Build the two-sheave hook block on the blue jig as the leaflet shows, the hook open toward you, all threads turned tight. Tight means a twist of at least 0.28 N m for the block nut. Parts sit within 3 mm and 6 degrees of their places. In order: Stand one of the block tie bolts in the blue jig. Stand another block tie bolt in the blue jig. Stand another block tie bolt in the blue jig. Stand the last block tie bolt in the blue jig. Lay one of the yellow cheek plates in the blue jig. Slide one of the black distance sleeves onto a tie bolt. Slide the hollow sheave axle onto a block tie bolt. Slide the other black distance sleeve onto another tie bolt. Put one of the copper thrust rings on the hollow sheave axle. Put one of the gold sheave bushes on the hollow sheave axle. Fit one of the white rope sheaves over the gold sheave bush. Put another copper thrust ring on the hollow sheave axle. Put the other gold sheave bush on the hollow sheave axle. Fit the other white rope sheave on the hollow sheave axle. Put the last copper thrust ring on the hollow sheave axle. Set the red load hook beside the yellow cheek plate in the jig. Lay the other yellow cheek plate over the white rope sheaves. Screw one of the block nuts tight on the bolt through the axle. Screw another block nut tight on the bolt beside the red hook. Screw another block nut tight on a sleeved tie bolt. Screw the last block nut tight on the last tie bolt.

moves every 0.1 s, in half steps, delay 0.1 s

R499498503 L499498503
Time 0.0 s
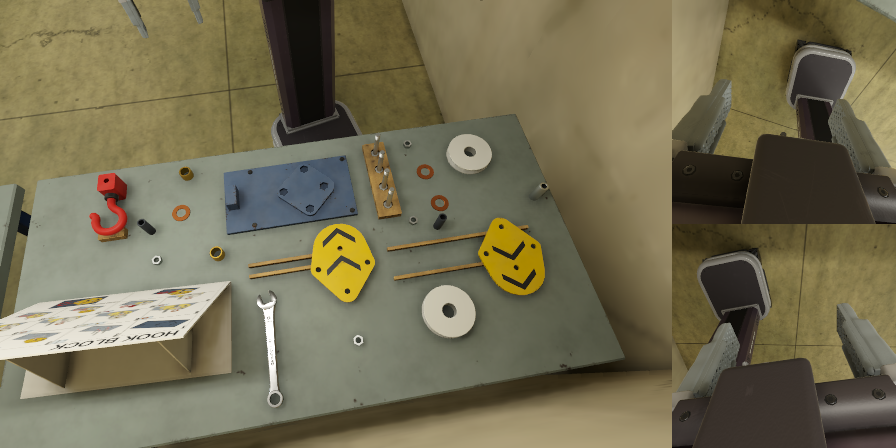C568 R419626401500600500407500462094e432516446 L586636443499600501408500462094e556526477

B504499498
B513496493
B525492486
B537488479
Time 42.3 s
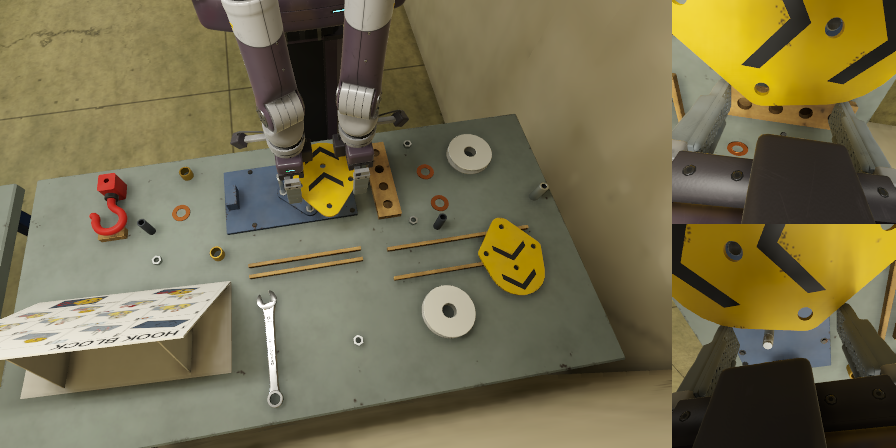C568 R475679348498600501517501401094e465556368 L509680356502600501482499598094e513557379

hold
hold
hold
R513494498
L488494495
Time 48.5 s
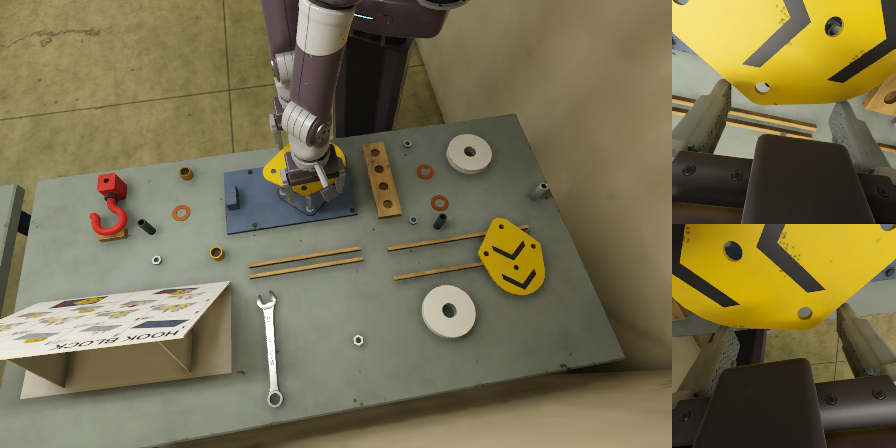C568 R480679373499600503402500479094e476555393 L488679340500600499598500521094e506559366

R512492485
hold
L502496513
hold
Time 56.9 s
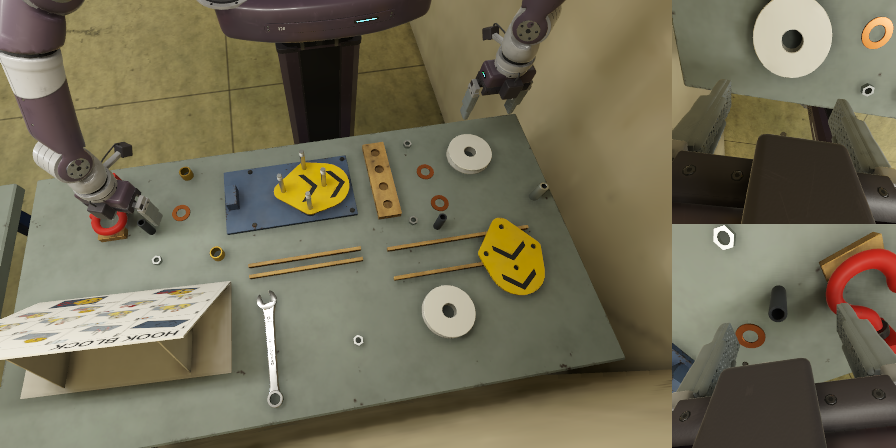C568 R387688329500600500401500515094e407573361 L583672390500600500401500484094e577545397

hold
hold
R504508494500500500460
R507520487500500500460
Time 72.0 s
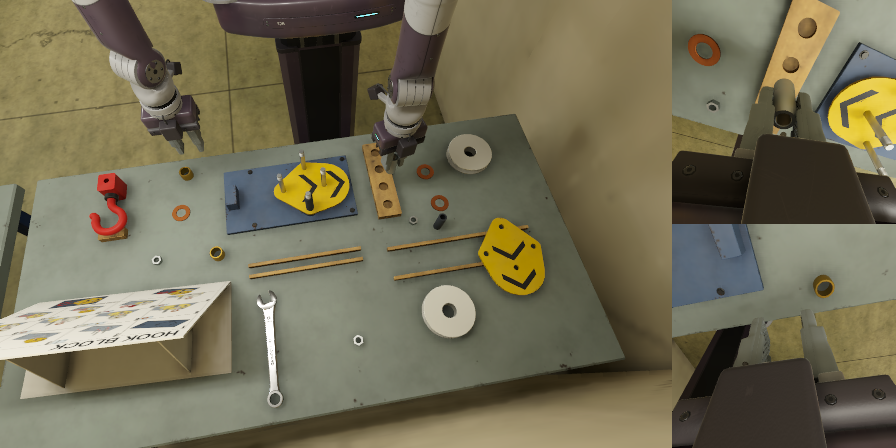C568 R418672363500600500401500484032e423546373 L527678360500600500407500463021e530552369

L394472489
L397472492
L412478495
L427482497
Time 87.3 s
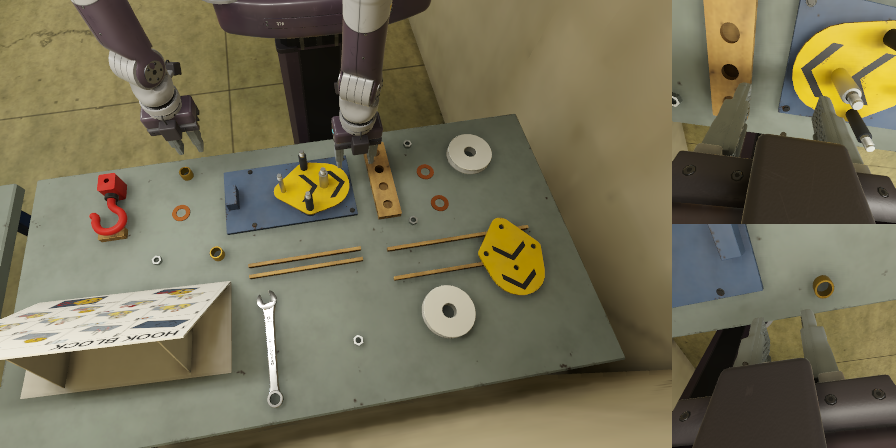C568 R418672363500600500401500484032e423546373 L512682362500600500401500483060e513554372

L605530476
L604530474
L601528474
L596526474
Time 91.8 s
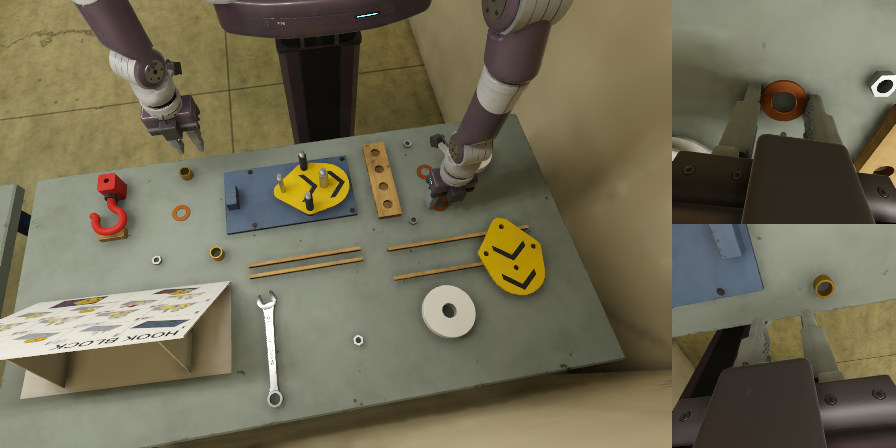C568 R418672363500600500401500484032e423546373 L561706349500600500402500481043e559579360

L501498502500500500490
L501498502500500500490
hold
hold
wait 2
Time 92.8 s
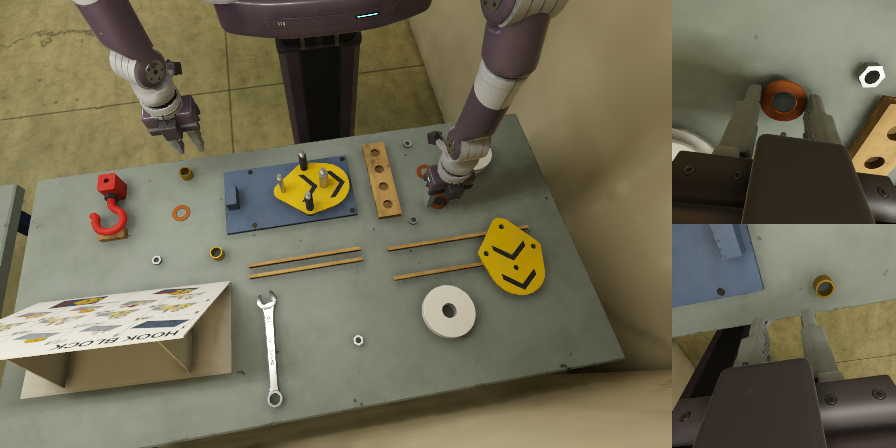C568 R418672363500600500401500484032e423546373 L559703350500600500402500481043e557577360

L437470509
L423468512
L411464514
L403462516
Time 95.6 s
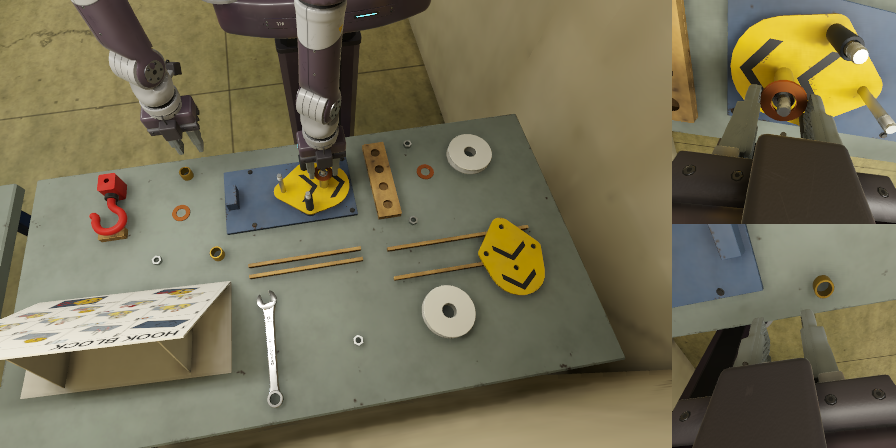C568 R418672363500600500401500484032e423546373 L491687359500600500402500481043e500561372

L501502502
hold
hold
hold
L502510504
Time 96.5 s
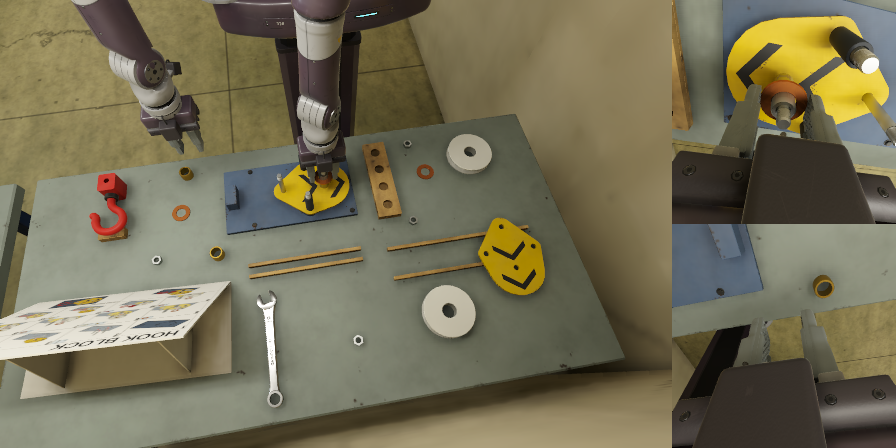C568 R418672363500600500401500484032e423546373 L491692359500600500402500481043e499566371

L502532504
L501524502
L501516502
hold
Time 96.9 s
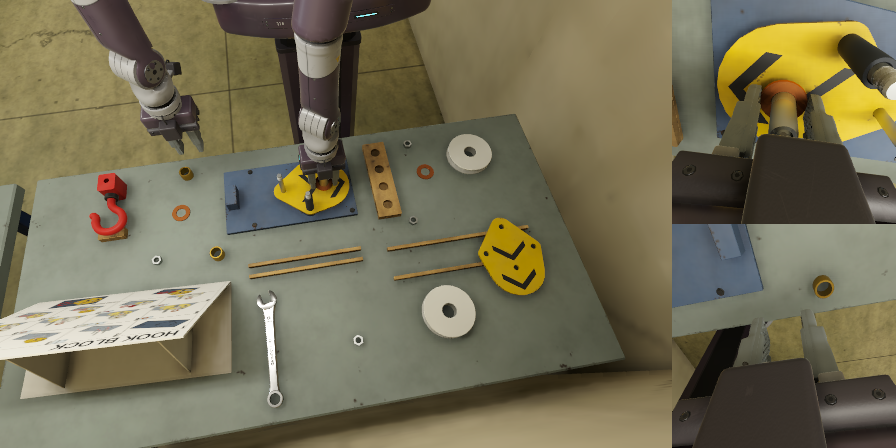C568 R418672363500600500401500484032e423546373 L491699359500600500402500481043e498574370

hold
L501498502
hold
L501498502500500500514
hold
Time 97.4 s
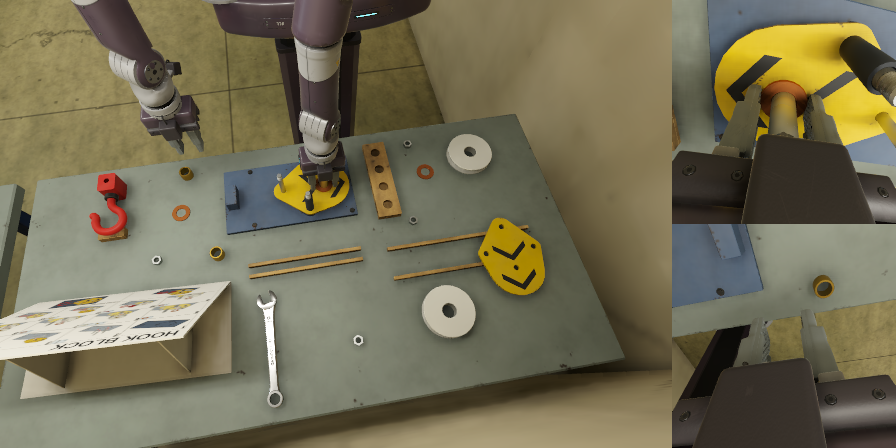C568 R418672363500600500401500484032e423546373 L491700359500600500402500481043e498574369

hold
hold
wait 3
R505506488500502500516 L504480503
R511514470500504500500e511518481 L504458503
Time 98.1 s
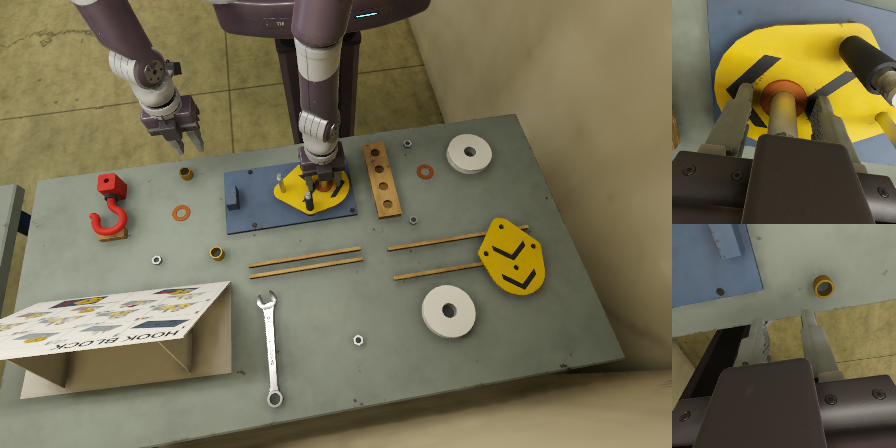C568 R418672363500600500401500484032e423546373 L491700359500600500402500481057e498574369

R518524446500504500500e518530469 L503434501
R521534427498506501500e521540458 L506416504
R523540417498506501500e526550453 L526420511e512452514
R527542412500506500500 L552438519
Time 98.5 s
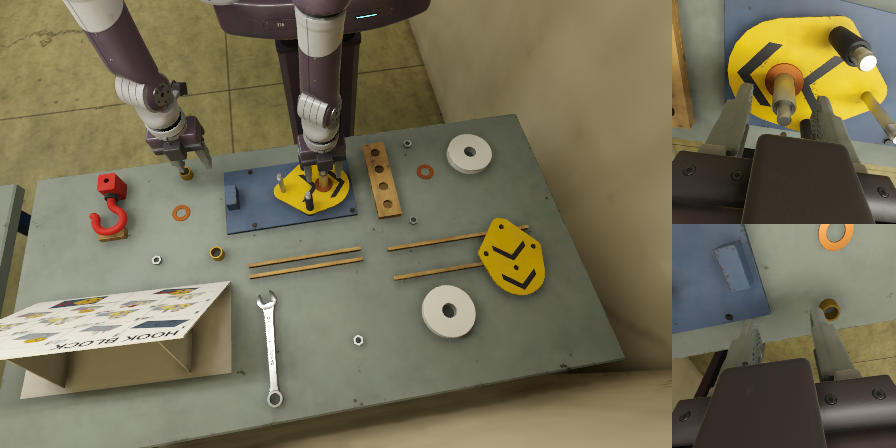C568 R421678350500600501401500488048e427555364 L492685359500600500402500481057e501558373

R528542410498508501500 L579462527
R528542410498508501500 L598480533
R526540413497506499500 L607490538500502500500
R523538421497506499500 L610492541
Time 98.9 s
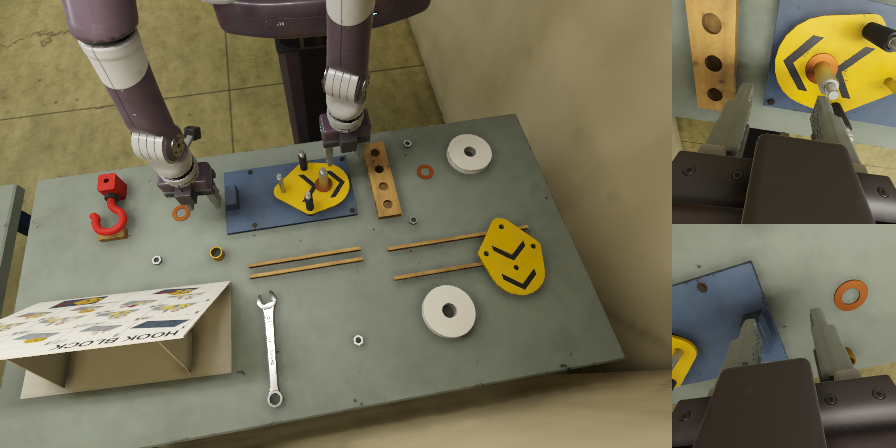C568 R427688331500600501400500493048e433567354 L509678364500600500402500481057e514551371

R518532435 L610492541
R516524447497504499500 L612490540501500497500
R513516464497504499500 L610490541
R509508478 L610490541
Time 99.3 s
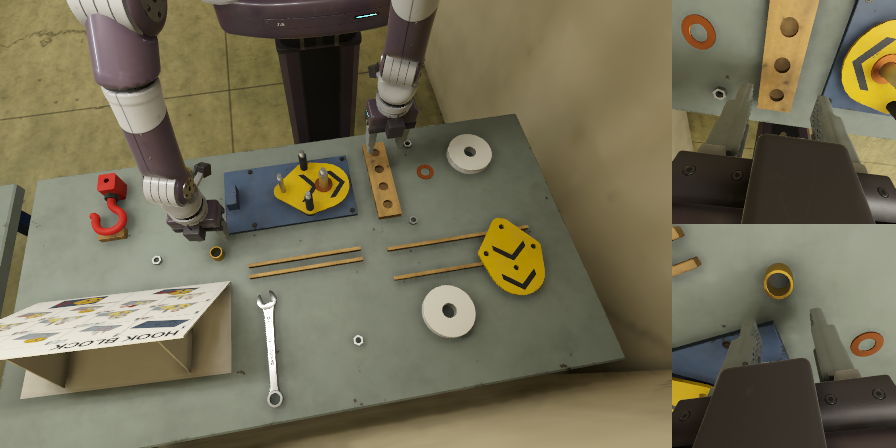C568 R430695317500600501400500496048e435576350 L531676372499600500402499482057e535549369

R504502489 L610492541501502497500
L610492541
L609492539
L609490539
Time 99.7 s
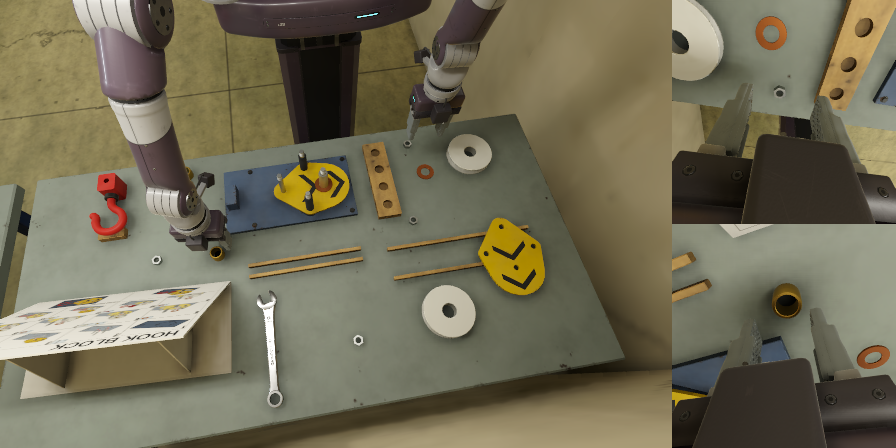C568 R431696315501600500400501497048e436577349 L554674380498600500401498483057e560547374

L607490538
L599492537
L582492530
L566492525501502497500
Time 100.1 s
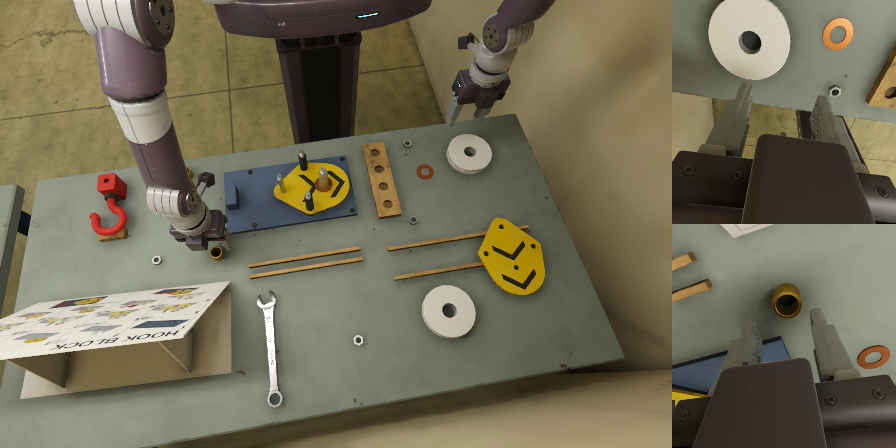C568 R431695315500600500400500497048e436577349 L575673387498600500401498483057e579545386

L547494517
L530496511501500497500
L514498506
hold
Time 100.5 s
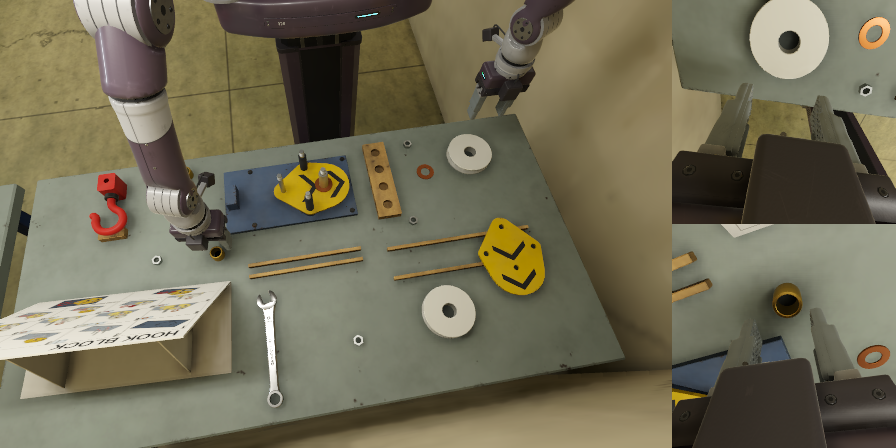C568 R431695315500600500400500497048e436577349 L584672390499600500401499484057e584545391

hold
hold
R495510491
R491524482
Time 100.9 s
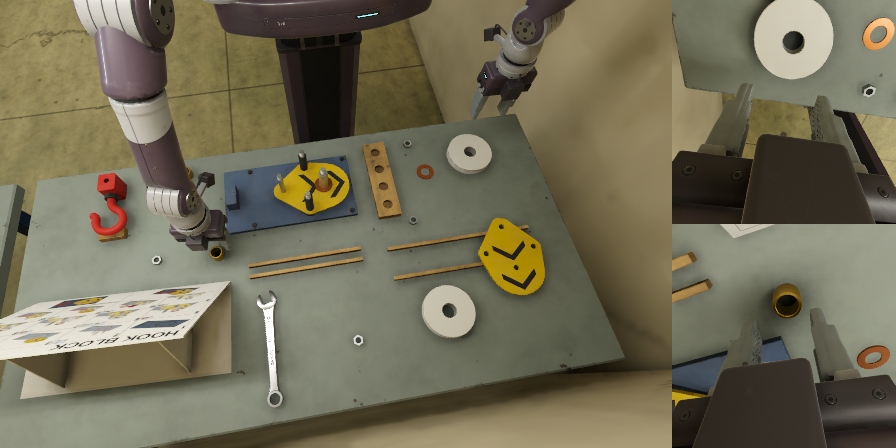C568 R431695315500600500400500497048e436577349 L584672390500600500401500484057e584545391

R492530488
R496528497
R498522501
R501514502
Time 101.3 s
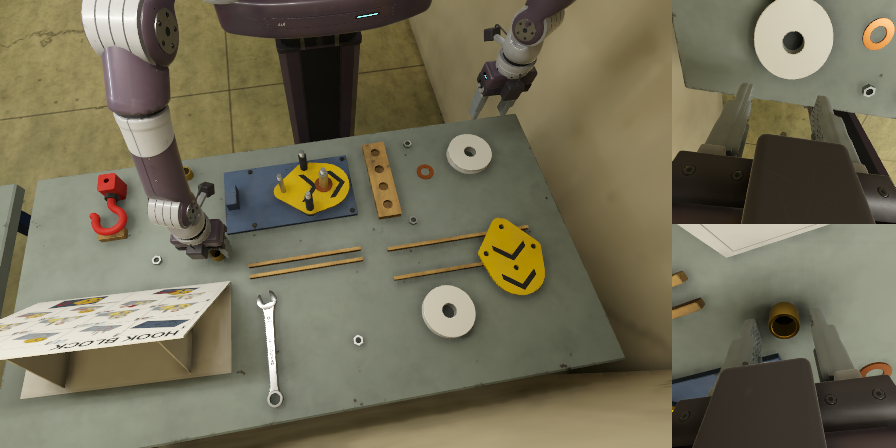C568 R430702312501600501400501497048e435585348 L584672390500600500401500484057e584545391

R501506502
hold
hold
hold
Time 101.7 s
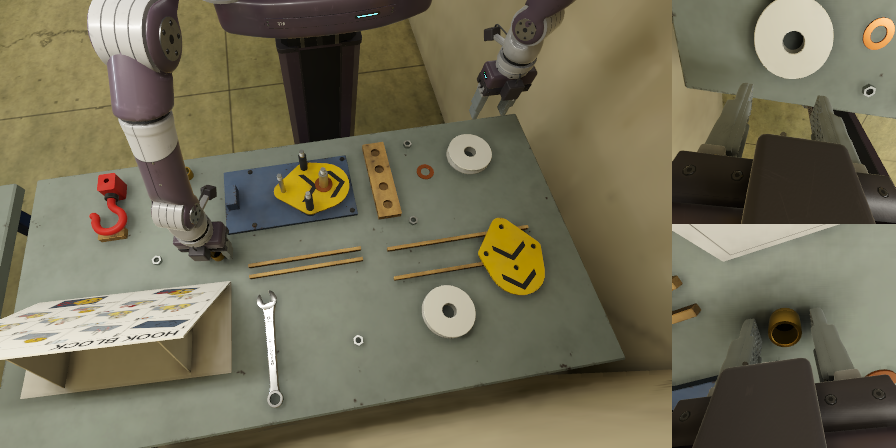C568 R430703313500600500400500497048e435586348 L584672390500600500401500484057e584545391

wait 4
R501498502500500500460
R501498502500500500460
R499498503500500500471
hold
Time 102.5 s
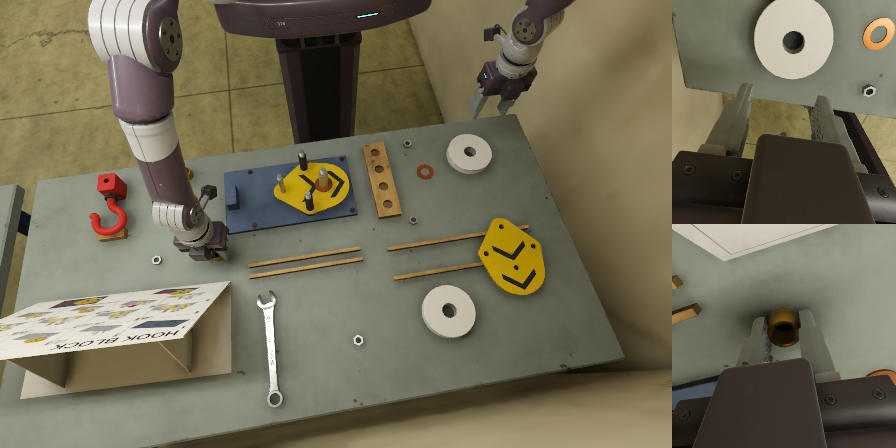C568 R430703313500600500400500497029e435586348 L584672390500600500401500484057e584545391

hold
hold
R505482506
R513466512
R529458521
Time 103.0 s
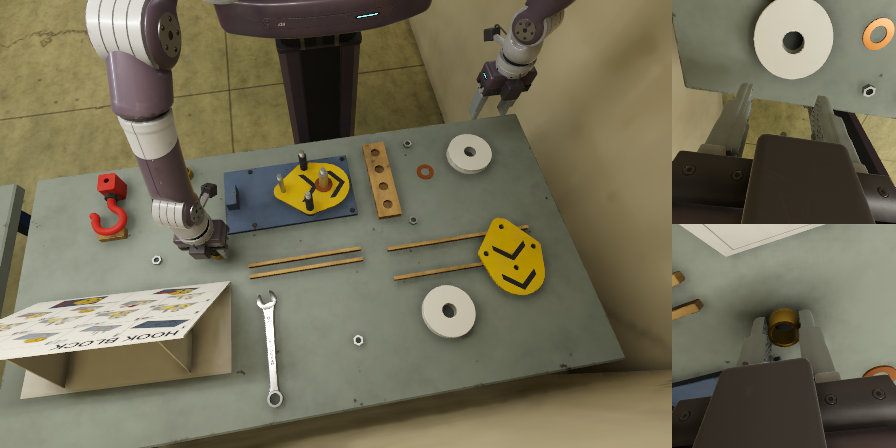C568 R431700314500600500400500497029e436582348 L584672390500600500401500484057e584545391

R547460535
R562460547
R573460555
R577458560
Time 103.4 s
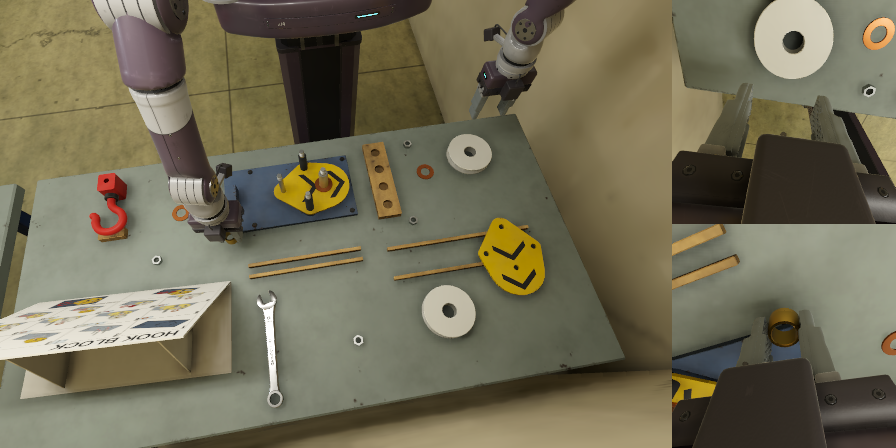C568 R444692322500600500400500497029e444571352 L584672390500600500401500484057e584545391

R581458562
R579458563
R579458563
R581458562
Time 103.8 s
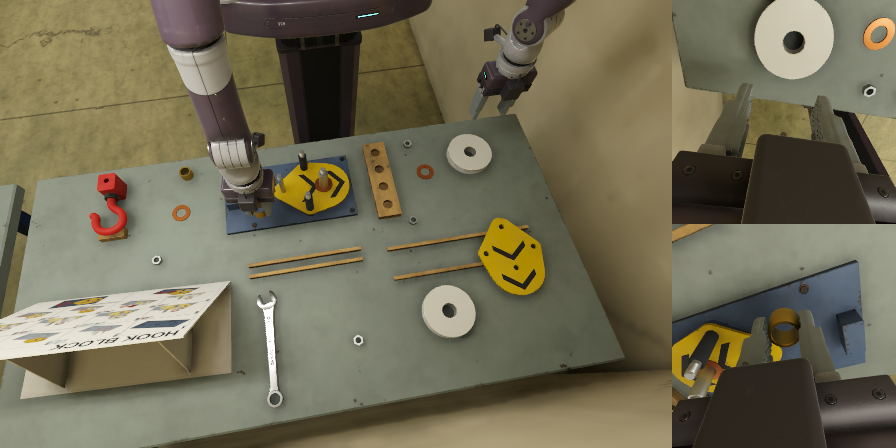C568 R461683335500600499400500497029e456560358 L584672390500600500401500484057e584545391

R581458562
R580458560502500499500
R577460560
R574462557
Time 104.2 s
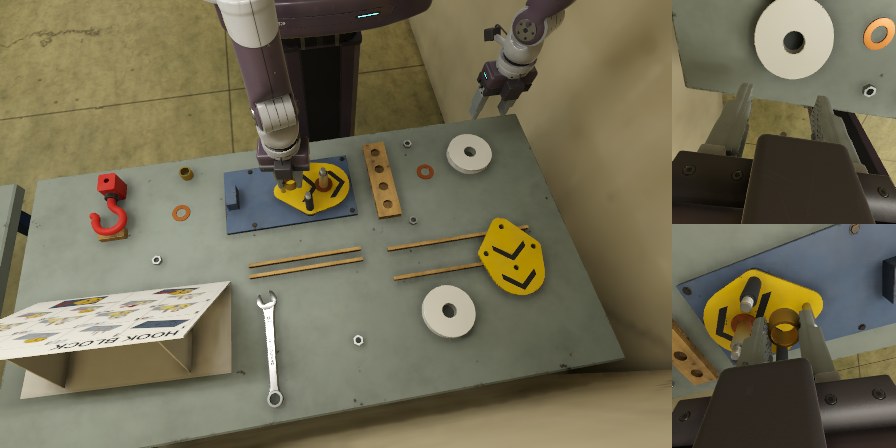C568 R476676346500600500400500497029e466553365 L584672390500600500401500484057e584545390

R566470552
R553492543
R539514532
R522524516 L498498501
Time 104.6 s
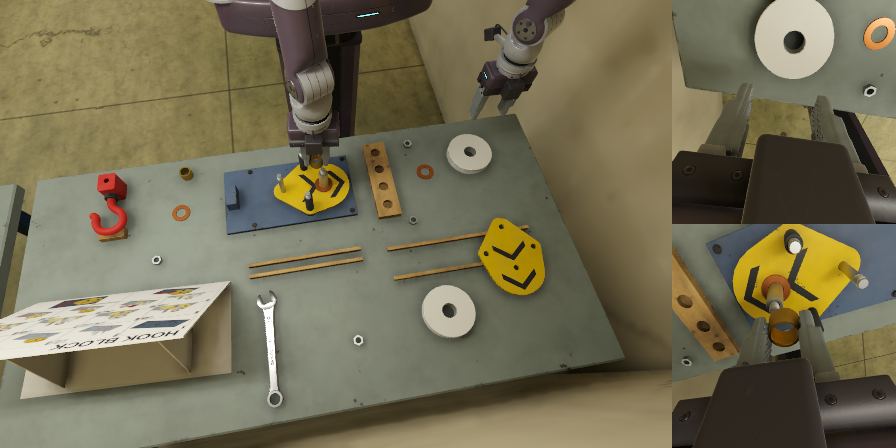C568 R489672356500600500400500497029e476548374 L584672390500600500401500484057e584545390

R508522507
R499512503
hold
hold
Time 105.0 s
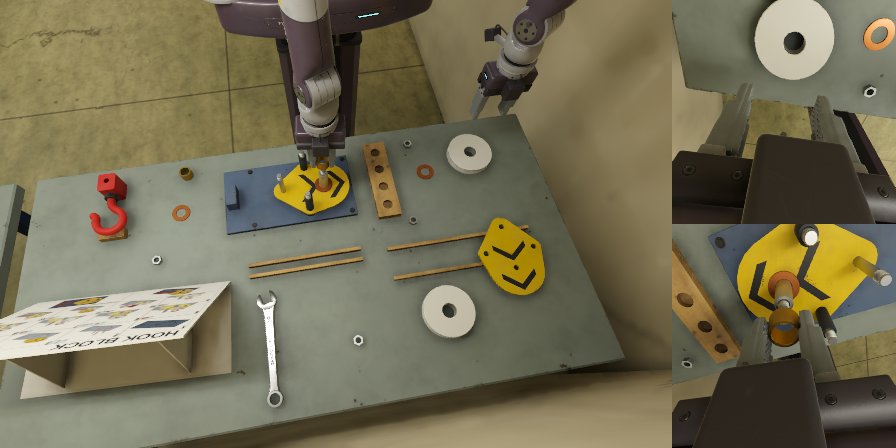C568 R491676357500600501400500497029e479552373 L584672390500600500401500484057e584545391

hold
R500514500
R499528498
R499534498
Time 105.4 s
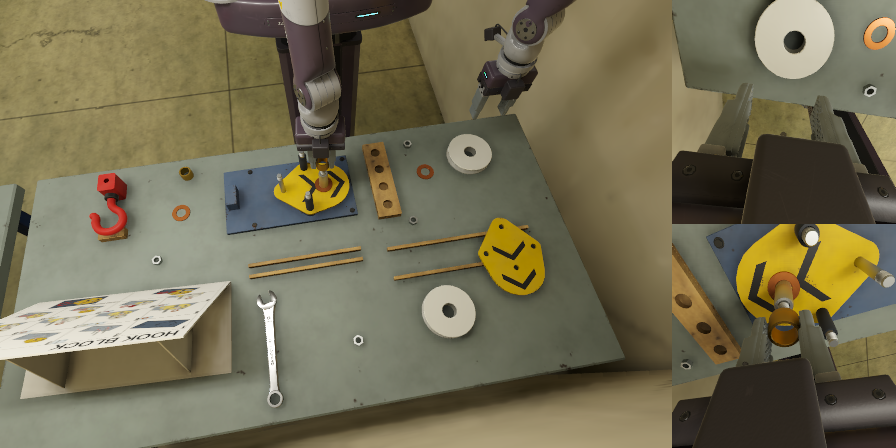C568 R491678357500600501400500497029e479553373 L584672390500600500401500484057e584545391

R498530501
R496522502
R496512502
R498506501
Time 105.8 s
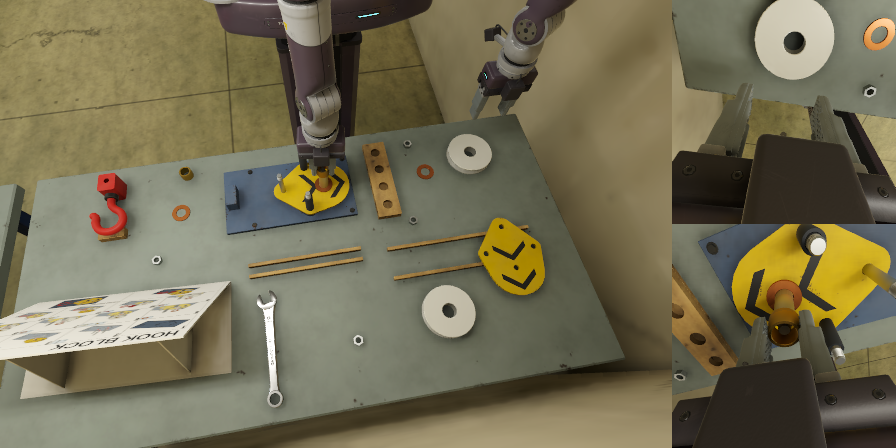C568 R491684357500600501400500497029e481559370 L584672390500600500401500484057e584545391

R498504501
hold
hold
hold
R499500503
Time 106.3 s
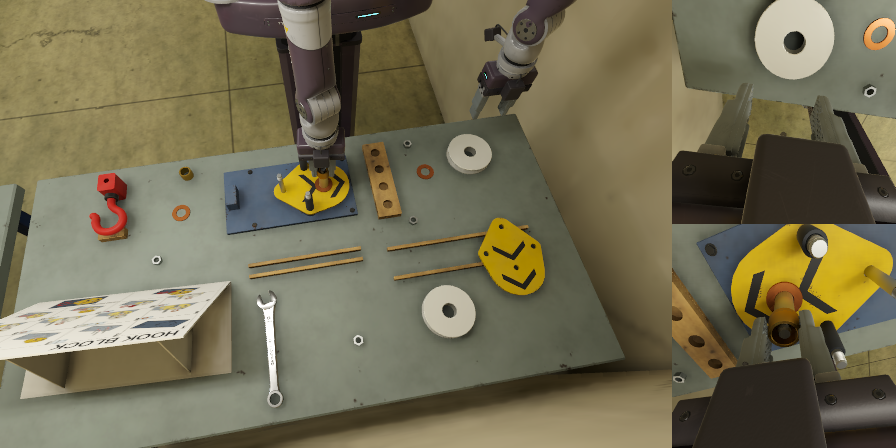C568 R491685357500600500400500497029e481560370 L584672390499600500401500484057e584545391

R499502503
R496514502
R496530502
R498540501
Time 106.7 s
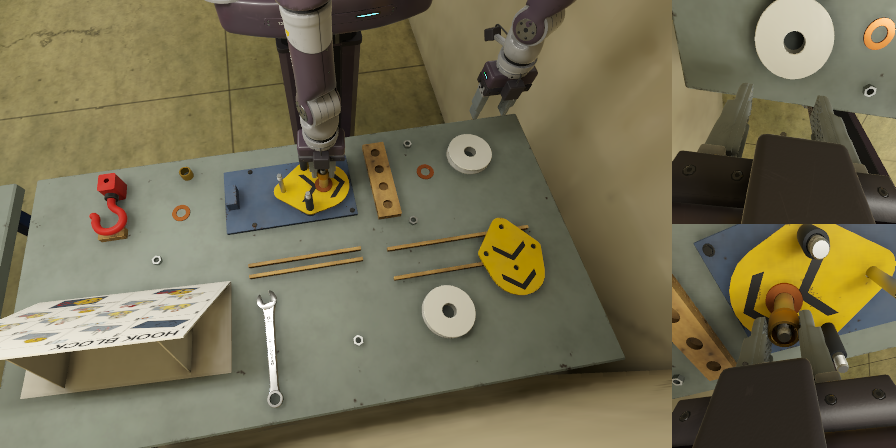C568 R491689357500600501400500497029e482563369 L584672390500600500401500484057e584545391

R498542501
R498534501
R498524501
R499512503
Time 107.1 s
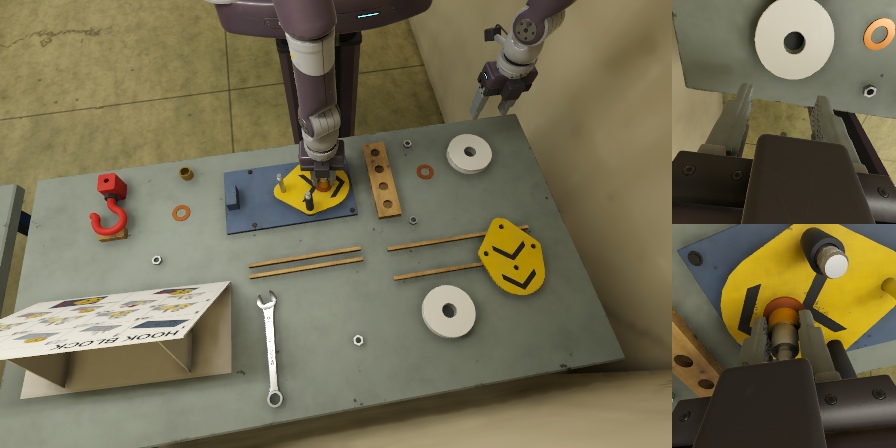C568 R491696357500600501400500497029e483570367 L584672390500600500401500484057e584545391

hold
hold
R496498502
R496498502500500500514
hold
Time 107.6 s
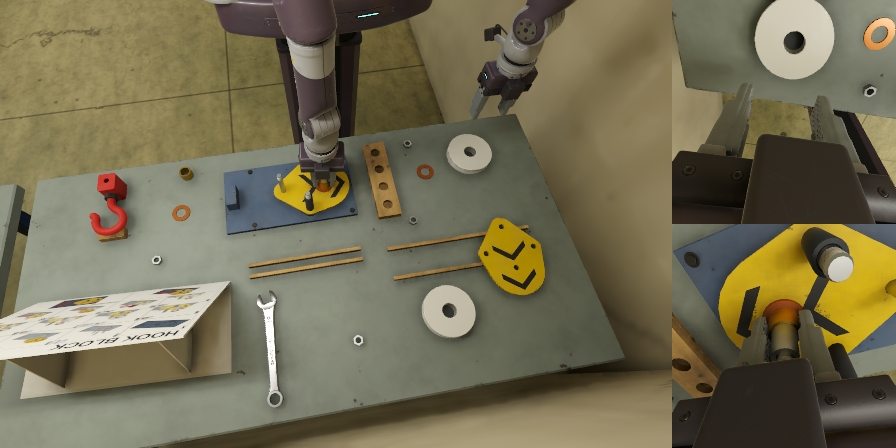C568 R491697357500600500400500497031e483571367 L584672390499600500401500484057e584545391

hold
hold
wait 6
R496482502 L489502488500510500538
R497464499500498500500 L479508468500520500500
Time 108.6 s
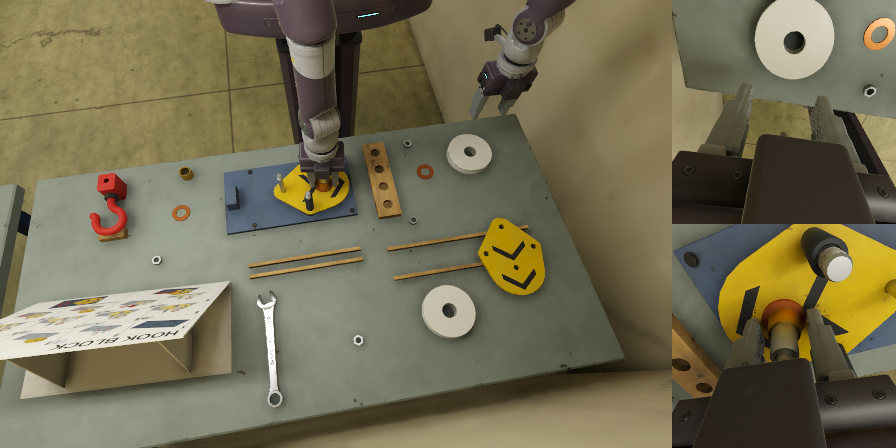C568 R491696357500600500400500497043e483570367 L583672389499600500401499487078e583545390

R502442490500490500500 L466514446499534498500
R507430478500478500500 L457520428499548498500
R519450457500456500500 L449522418500554500500
R527482439500436500500 L448524414500556500500
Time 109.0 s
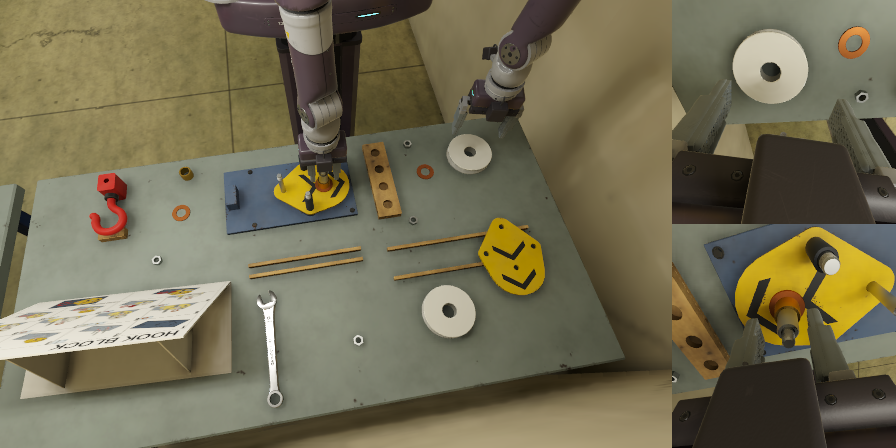C568 R492685354500600500401500485043e481561369 L577676377500600501401500513094e576548381

R534504429500424500500 L449524412498558501500
R536514426500420500500 L448524410498560501500
R535518426500420500500 L449524412497560499500
R533518427499420498500 L446524411498560501500
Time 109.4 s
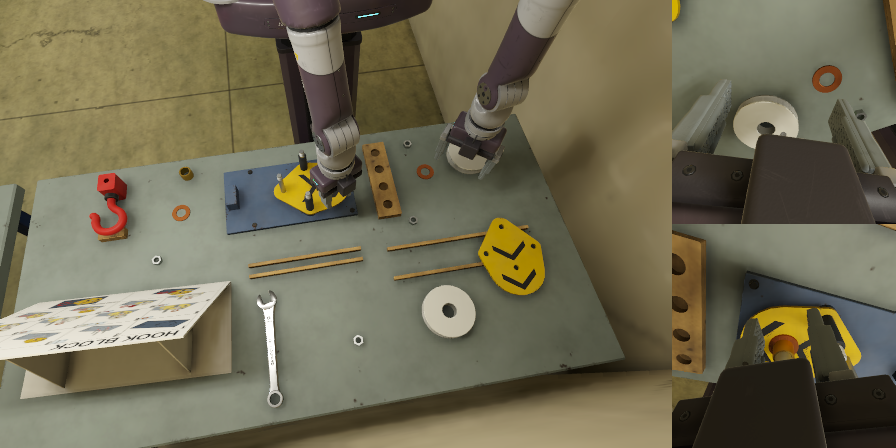C568 R500686338500600501424500435043e482565365 L566682358500600501415500553094e564554370

R530516435499430498500 L447524413498558501500
R527514444497438499500 L445524414498558501500
R522510455497450499500 L447524413497558499500
R518508464497460499500 L447524413498558501500
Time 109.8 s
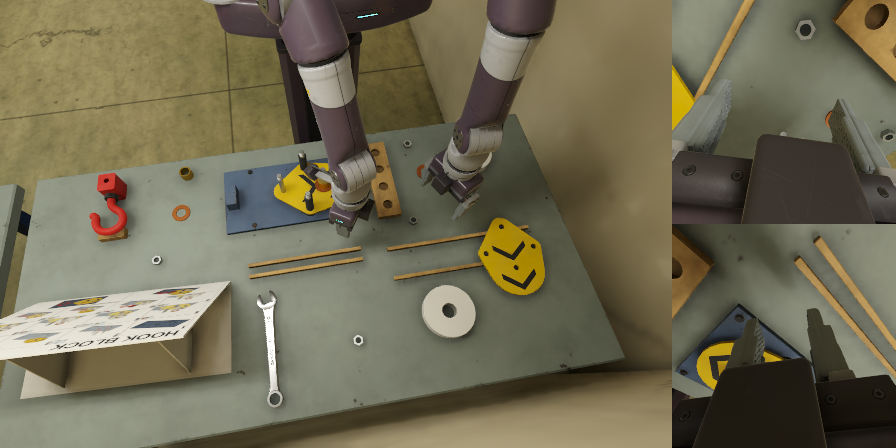C568 R506690325500600501465501406043e484575359 L555687339500600501445499583094e553563363

R514506470499468498500 L450522415498556501500
R511506474499472498500 L454520422498550501500
R511506477499474498500 L461516437497542499500
R512508478498474501500 L470512450497534499500
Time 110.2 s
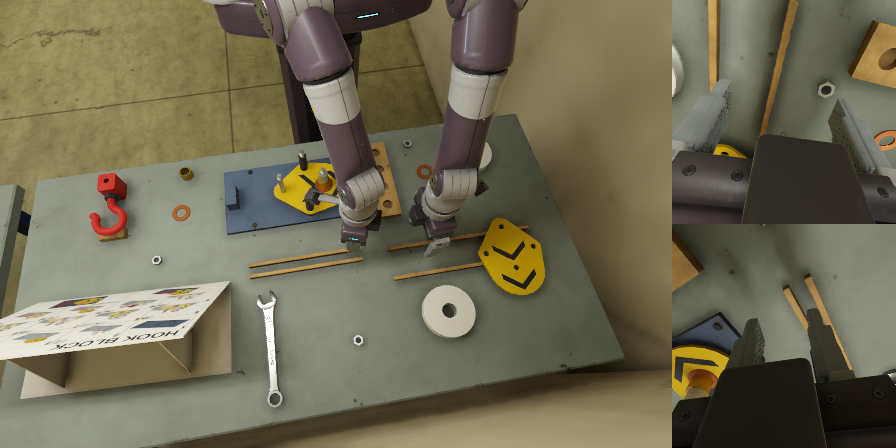C568 R509691317500600501491501400043e485582357 L545693321500600501484499599094e542576357

R509508482498478501500 L480508465498524501500
R507508487499484498500 L487506479498516501500
R502504495499492498500 L495502489
R500500500
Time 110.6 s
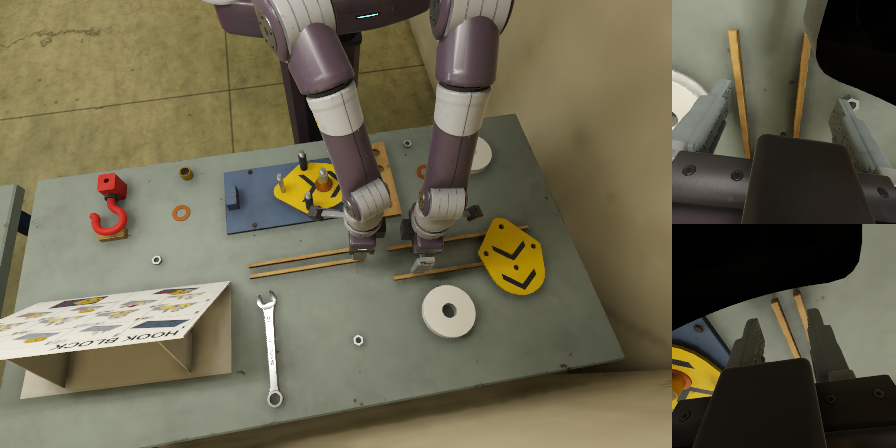C568 R511693314500600500503500400043e485586356 L542695315500600501497499600094e540581357

hold
hold
L499498503
hold
B503502500
